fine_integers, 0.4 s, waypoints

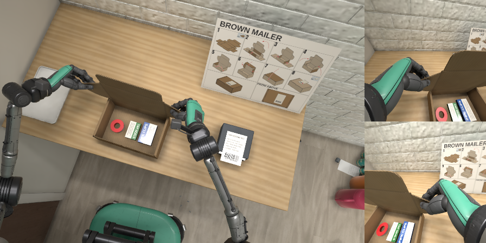R 629 -137 1048, 14 66 -74, 98 -22 -1, 0, tips 15 38 124, 21 51 126, 4 52 124, -12 52 122, -28 50 110. L 654 163 1051, 6 -67 -74, -100 -10 1, 0, tips 15 -41 125, 21 -54 125, 4 -54 125, -13 -55 122, -27 -51 109. Base. Camera 381 -216 1874, 25 5 -97, 21 -98 0
62925,-13714,104801,-20073,-16087,-7674,0,1511,3842,12412,2084,5103,12584,380,5244,12432,-1243,5203,12154,-2811,4981,10968,65398,16313,105081,18947,-17113,7208,0,1485,-4069,12469,2112,-5386,12527,376,-5439,12550,-1302,-5453,12230,-2720,-5092,10927,0,0,0

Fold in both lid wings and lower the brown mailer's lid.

61029,-12357,104789,-23625,-12058,-9101,0,1771,5908,11580,1984,3703,11984,480,4845,12232,-1191,4889,12052,-2756,4897,10944,63457,15241,105030,22589,-13643,8504,0,1786,-6313,11488,2017,-4414,12040,476,-4739,12250,-1256,-4984,12030,-2705,-5068,10924,2,-2,1
